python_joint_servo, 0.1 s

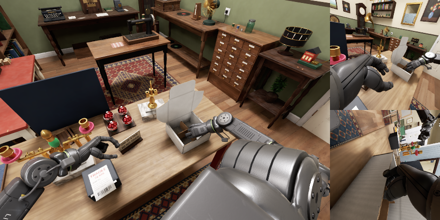R joints -34 45 25 90 107 -53 -125, 349 -471 50, 55 -12 -83, 34 94 8, 19, tips 12 23 105, 20 55 106, 5 54 105, -8 35 51, -18 33 47. L joints 47 26 -66 100 -94 40 -155, 422 -113 227, -50 -63 -60, -75 66 -8, 26, tips 12 -20 105, 20 -58 105, 5 -59 105, -9 -34 55, -18 -33 50. Torso joints 795. Base. Head -43 45. Camera 112 -58 691, 51 -48 -71, -69 -73 0
right.servo_j([-0.598, 0.785, 0.432, 1.564, 1.867, -0.917, -2.183])
right.gripper.move(0.019)
right.move_thumb(0.012, 0.023, 0.105)
right.move_index(0.020, 0.055, 0.106)
right.move_middle(0.005, 0.054, 0.105)
right.move_ring(-0.008, 0.035, 0.051)
right.move_little(-0.018, 0.033, 0.047)
left.servo_j([0.827, 0.446, -1.150, 1.748, -1.644, 0.705, -2.697])
left.gripper.move(0.026)
left.move_thumb(0.012, -0.020, 0.105)
left.move_index(0.020, -0.058, 0.105)
left.move_middle(0.005, -0.059, 0.105)
left.move_ring(-0.009, -0.034, 0.055)
left.move_little(-0.018, -0.033, 0.050)
torso.move(0.795)
base.move(0.000, 0.000, 0.000)
head.move(-0.757, 0.786)

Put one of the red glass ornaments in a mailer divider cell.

right.move_thumb(0.013, 0.023, 0.105)
right.move_ring(-0.008, 0.034, 0.054)
right.move_little(-0.018, 0.033, 0.049)
left.move_ring(-0.009, -0.034, 0.054)
left.move_little(-0.018, -0.033, 0.049)
